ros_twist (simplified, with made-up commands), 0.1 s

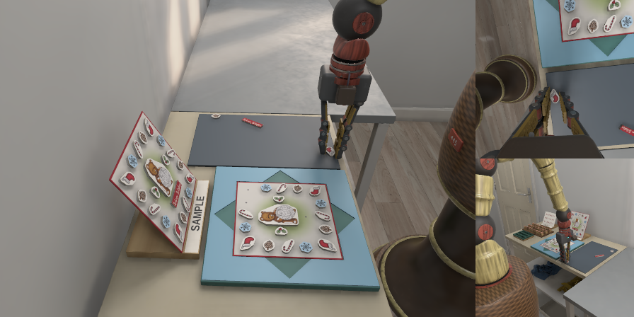R 497 64 27, -1 1 -100, 100 -3 -1, 20. Camera 655 709 495, 6 -78 -63, -100 -8 0

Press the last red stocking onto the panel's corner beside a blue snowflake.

twist: {linear: {x: 0.008, y: 0.004, z: 0.080}, angular: {x: -0.01, y: 0.01, z: -0.04}}
gripper: {position: 0.014}
